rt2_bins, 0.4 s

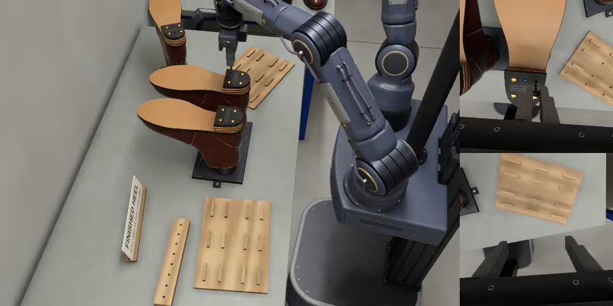R 441 -324 292, 0 1 -100, 1 -100 -1, 82. L 514 -67 289, 0 0 -100, 13 -99 0, 9. Base. Camera 211 971 1189, 18 -61 -77, -96 -27 -1

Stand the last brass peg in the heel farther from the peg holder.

0 128 128 128 128 128 128 65 129 128 122 128 128 128 255 128 128 128
